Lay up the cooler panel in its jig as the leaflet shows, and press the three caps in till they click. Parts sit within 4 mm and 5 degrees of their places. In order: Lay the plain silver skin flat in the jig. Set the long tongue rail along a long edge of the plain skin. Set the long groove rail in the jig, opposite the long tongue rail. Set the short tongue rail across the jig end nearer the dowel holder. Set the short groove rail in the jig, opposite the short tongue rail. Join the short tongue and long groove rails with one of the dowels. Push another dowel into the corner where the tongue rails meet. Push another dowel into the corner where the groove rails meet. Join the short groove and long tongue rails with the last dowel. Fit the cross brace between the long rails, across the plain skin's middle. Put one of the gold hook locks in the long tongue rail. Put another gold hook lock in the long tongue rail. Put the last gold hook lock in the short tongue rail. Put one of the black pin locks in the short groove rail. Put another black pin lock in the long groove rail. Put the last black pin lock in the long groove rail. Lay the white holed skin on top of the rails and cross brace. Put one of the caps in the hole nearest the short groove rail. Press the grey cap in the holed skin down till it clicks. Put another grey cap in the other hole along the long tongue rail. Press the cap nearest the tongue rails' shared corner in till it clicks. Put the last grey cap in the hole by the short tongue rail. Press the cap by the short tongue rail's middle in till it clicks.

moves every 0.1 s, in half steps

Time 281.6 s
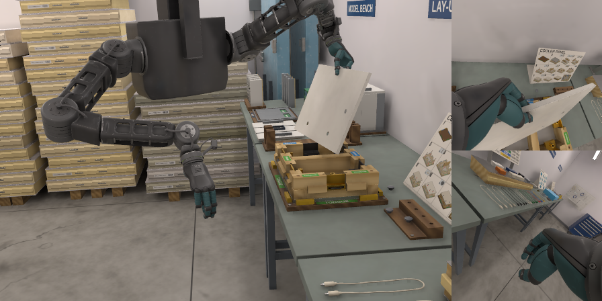C517 R483634537500600501534501406020t515529624i523565626m506564625r490540566e385568555 L609565679458562434418443498000t514460624i520450625m506449624r487449622e575494638

L467504420496520511500e452488460
L469504424497520512500e455500458
L472504431499518512500
L476502445498514510500
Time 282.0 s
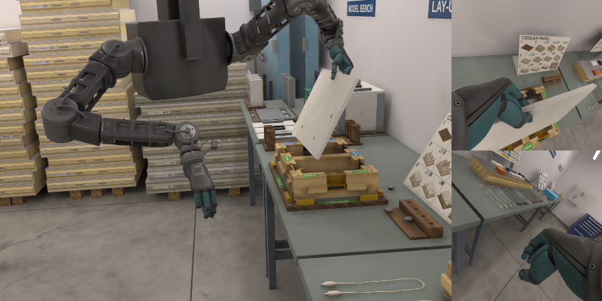C517 R483634537500600501534501406020t515529624i523565626m506564625r490540566e385568555 L602566663445558440422438510000t514460624i520450625m506449624r487449622e564493629

L481502456499512507500
L486502469498508505500
L493500479498504505500
L497498488500502504500e495492502
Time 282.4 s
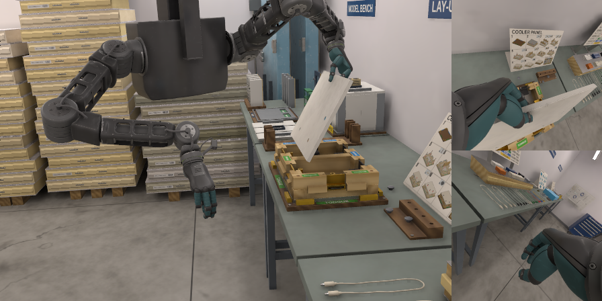C517 R483634537500600501534501406020t515529624i523565626m506564625r490540566e385568555 L599567657441556442425436515000t514460624i520450625m506449624r487449622e559493625

L499496492500502504500e495482509
Le497478512
Le499482513
L500498500
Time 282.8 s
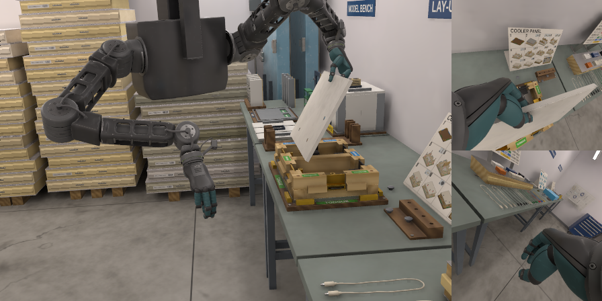C517 R483634537500600501534501406020t515529624i523565626m506564625r490540566e385568555 L598567657440556442425435515000t514460624i520450625m506449624r487449622e558489627

hold
hold
hold
hold
hold
